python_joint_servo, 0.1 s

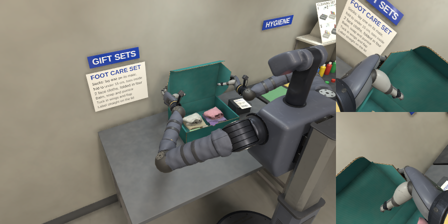R joints 93 41 -120 110 -15 -74 -162, 662 -149 1082, 82 56 -12, 57 -81 12, 96, tips 16 -13 123, 21 99 126, 4 106 125, -13 107 122, -28 105 102. L joints 39 47 -46 104 -12 -30 145, 678 183 1081, 64 -75 -17, -76 -62 -17, 96, tips 15 12 123, 21 -106 124, 4 -106 125, -13 -107 122, -28 -101 104. Torso joints 719. Base. Camera -423 731 1809, 74 -33 -58, -43 -90 -3
right.servo_j([1.618, 0.713, -2.090, 1.919, -0.256, -1.295, -2.828])
right.gripper.move(0.096)
right.move_thumb(0.016, -0.013, 0.123)
right.move_index(0.021, 0.099, 0.126)
right.move_middle(0.004, 0.106, 0.125)
right.move_ring(-0.013, 0.107, 0.122)
right.move_little(-0.028, 0.105, 0.102)
left.servo_j([0.678, 0.817, -0.800, 1.808, -0.203, -0.525, 2.535])
left.gripper.move(0.096)
left.move_thumb(0.015, 0.012, 0.123)
left.move_index(0.021, -0.106, 0.124)
left.move_middle(0.004, -0.106, 0.125)
left.move_ring(-0.013, -0.107, 0.122)
left.move_little(-0.028, -0.101, 0.104)
torso.move(0.719)
base.move(0.000, 0.000, 0.000)

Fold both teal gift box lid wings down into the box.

right.servo_j([1.626, 0.714, -2.104, 1.921, -0.266, -1.282, -2.850])
right.move_thumb(0.015, -0.012, 0.123)
right.move_index(0.020, 0.096, 0.126)
right.move_ring(-0.013, 0.106, 0.122)
left.servo_j([0.687, 0.811, -0.813, 1.824, -0.192, -0.564, 2.519])
left.move_thumb(0.015, 0.011, 0.123)
left.move_index(0.022, -0.106, 0.124)
left.move_little(-0.028, -0.104, 0.102)
